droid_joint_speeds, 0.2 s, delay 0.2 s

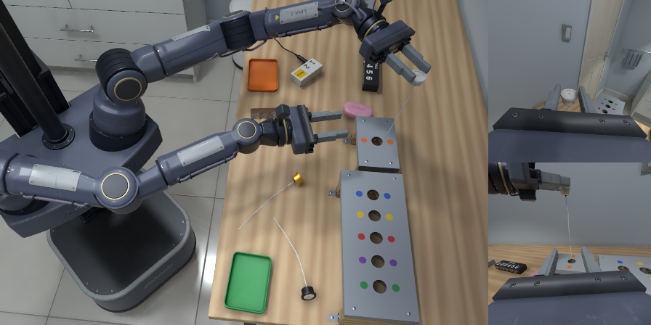R joints -36 108 90 34 -4 -17 77, 545 494 192, 57 82 0, 82 -57 0, 46. L joints 73 69 118 51 123 -48 -46, 622 617 339, 98 -17 -9, -17 -99 0, 34. Torso joints 434. Camera 849 -81 992, -40 36 -84, 68 73 -2

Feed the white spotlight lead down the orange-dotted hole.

[-0.27, 0.01, 0.15, -0.54, -0.21, 0.28, 0.15, 0.73, 0.25, 0.18, 0.13, 0.52, 0.02, -0.03, -0.28, 0.74, 0.000]
